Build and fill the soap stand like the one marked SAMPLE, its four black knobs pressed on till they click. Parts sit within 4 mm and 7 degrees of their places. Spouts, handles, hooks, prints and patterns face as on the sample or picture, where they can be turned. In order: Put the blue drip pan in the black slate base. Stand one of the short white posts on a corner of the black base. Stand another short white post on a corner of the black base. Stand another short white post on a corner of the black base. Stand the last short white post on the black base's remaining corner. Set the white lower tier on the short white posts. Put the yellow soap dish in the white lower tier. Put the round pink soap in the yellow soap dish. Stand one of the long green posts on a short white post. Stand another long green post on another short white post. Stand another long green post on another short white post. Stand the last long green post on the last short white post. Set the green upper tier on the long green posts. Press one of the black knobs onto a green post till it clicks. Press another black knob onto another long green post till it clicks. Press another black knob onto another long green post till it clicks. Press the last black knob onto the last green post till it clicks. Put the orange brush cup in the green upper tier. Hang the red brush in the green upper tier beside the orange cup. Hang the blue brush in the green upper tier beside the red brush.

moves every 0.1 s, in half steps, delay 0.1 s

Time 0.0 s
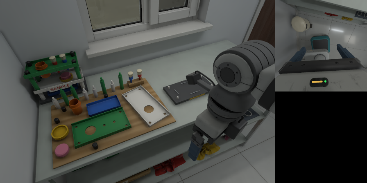C544 R540601304500600500579500561110e587552224

hold
R500496500
R500488500e500488500
R500478500e500476500
R500466500e500464500
R500456500e500460500
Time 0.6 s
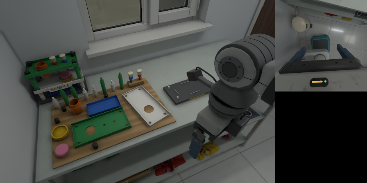C544 R540598304500600500579500561110e587550224

R500446500e500456500
R500448500e500456500
R500454500e500456500
R500458500e500456500
R500456500e500456500
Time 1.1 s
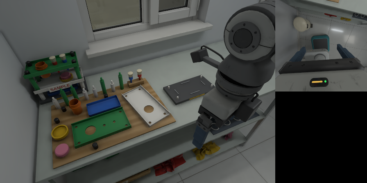C544 R540587304500600500579500561110e587539224

R500454500e500456500
R500454500e500456500
R500458500e500456500
R500458500e500456500
R500456500e500456500
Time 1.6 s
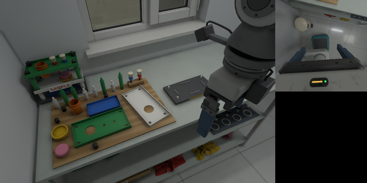C544 R540574304500600500579500561110e587528224

R500454500e500456500
R500456500e500456500
R500458500e500456500
R500456500e500456500
R500458500e500456500
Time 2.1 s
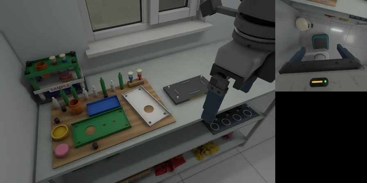C544 R540563304500600500579500561110e587517225

R500456500e500456500
R500456500e500456500
R500460500e500456498
R500472498e502458498
R500484500e502474498
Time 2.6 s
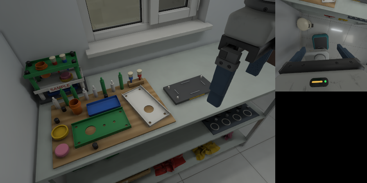C544 R540552304500600500579500561110e587506225

hold
hold
hold
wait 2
B501500493
B504500480
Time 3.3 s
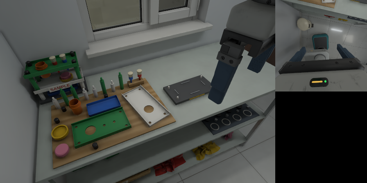C544 R540551304500600500579500561110e587503224

B507500461
R502500502 B509500442
R502500502 B511499424
B512499410
R502500502 B513498401
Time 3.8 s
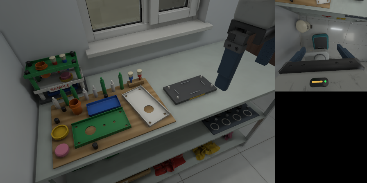C544 R547551312500600500584500554110e586503228

B513498396
B514497397
R502500504 B513496404
B510498417
B508496433
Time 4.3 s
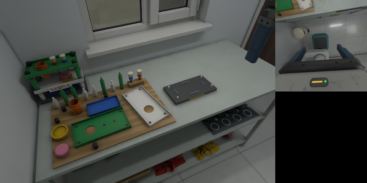C544 R570551328500600500595500530110e586503236

R498500498 B506494455
B503494473
B506494481
B517493480
B530493477
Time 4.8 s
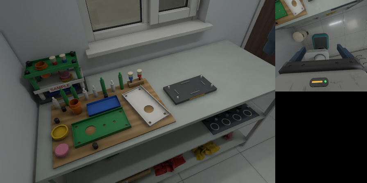C544 R582551331500600501598500518110e587503239

R500502508 B540495479
B546496477
B547496473
B544497471
B537497474
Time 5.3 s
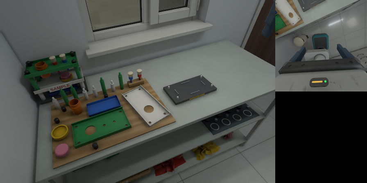C544 R591551352500600500600500508110e587503259

B527496481
B515496491
hold
R498496492
hold
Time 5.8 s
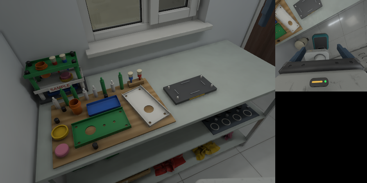C544 R596551363500600500600500502110e586503271

hold
hold
hold
R500500500
hold
